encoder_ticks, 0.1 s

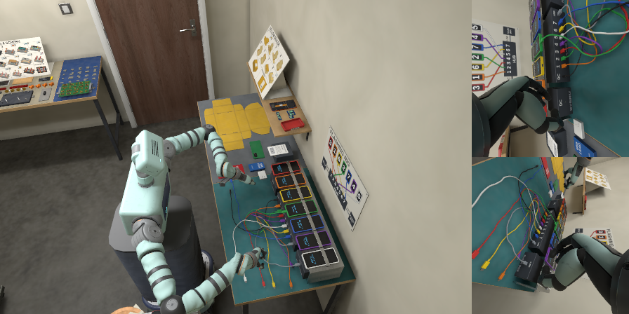R joints 53 81 -48 110 99 -44 -38, 531 -267 225, 56 -11 -82, 20 98 0, 11, tips 15 23 91, 14 56 92, 6 37 63. L joints 57 59 -59 127 63 -112 75, 475 218 171, 20 53 -82, -91 41 4, 12, tips 15 -22 90, 15 -57 91, 5 -36 62. Torso joints 281. Base. Camera 446 -914 1635, -2 67 -75, 100 -1 -3
2648,2967,1499,3303,3177,1547,1614,11,15,23,91,14,56,92,6,37,63,2701,2718,1373,3490,2766,775,2900,12,15,-22,90,15,-57,91,5,-36,62,281,0,0,2048

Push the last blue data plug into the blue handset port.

2648,2966,1499,3303,3176,1546,1615,10,14,23,91,14,55,91,6,37,63,2661,2738,1364,3518,2790,668,3037,12,15,-23,90,15,-57,91,5,-36,62,281,0,0,2048
